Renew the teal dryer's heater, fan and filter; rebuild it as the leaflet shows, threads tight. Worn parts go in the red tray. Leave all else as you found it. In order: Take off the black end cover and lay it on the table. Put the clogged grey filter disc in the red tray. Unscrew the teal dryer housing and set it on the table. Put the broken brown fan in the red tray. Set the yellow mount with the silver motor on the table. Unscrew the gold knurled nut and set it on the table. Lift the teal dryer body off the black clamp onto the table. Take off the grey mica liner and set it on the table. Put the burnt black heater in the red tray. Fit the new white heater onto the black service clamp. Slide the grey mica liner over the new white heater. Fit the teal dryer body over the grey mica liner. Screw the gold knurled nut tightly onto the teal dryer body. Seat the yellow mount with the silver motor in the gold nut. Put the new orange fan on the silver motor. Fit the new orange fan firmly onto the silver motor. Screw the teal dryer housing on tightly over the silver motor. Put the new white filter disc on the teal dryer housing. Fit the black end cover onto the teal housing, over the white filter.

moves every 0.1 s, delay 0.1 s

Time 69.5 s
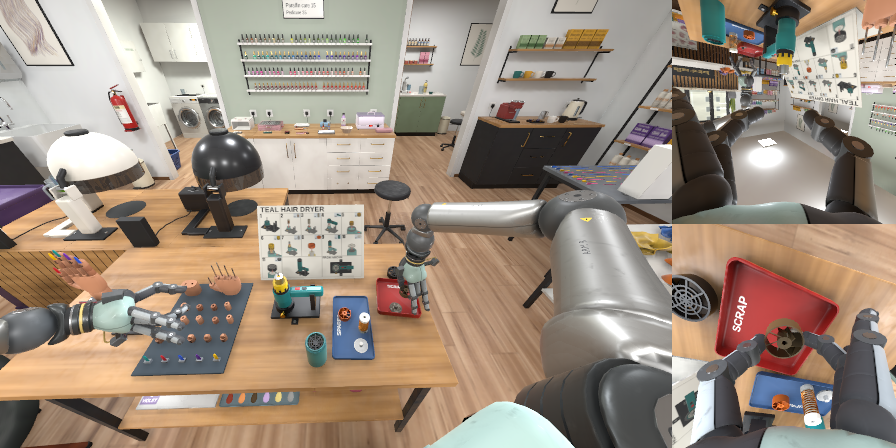C537 R560662374500600500535500406035t500473644i523584643m500526646r477578645e601553325 L401618331578535552444500583044t500531645i523399631m500470647r477399631e358568217 E476536

R503502500 L468479478e496488485
L471480480
L477483483
L488490490
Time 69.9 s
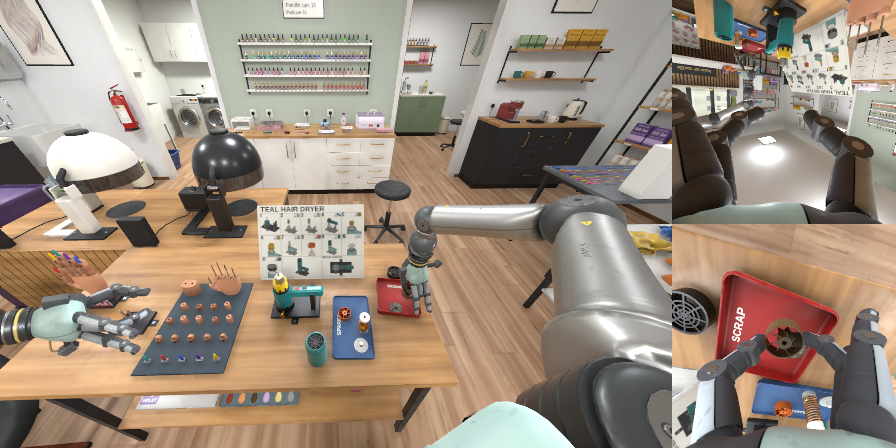C537 R562664375500600499534499406035t500473644i523584643m500526646r477578645e602555325 L390610323578535552444500583044t500531645i523399631m500470647r477399631e357562208 E476536

hold
hold
hold
hold
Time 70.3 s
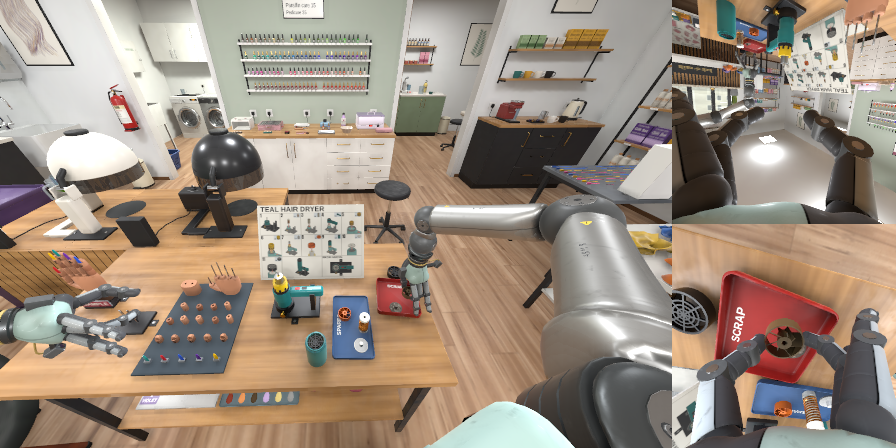C537 R562664375500600499534499406035t500473644i523584643m500526646r477578645e602555325 L386608321578535552444500583044t500531645i523399631m500470647r477399631e357561207 E476536

L500499498
R500499498 L499499498
R499499499 L499499498
R499499499
hold
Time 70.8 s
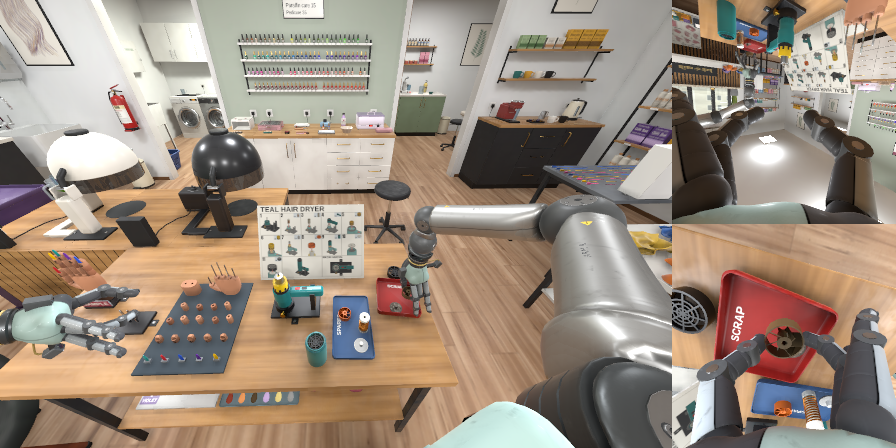C537 R562664375500600499534500406035t500473644i523584643m500526646r477578645e602555325 L386608321578535552444500583044t500531645i523399631m500470647r477399631e357561207 E476536

hold
R501506500
R502512500 L500499498
R501516499
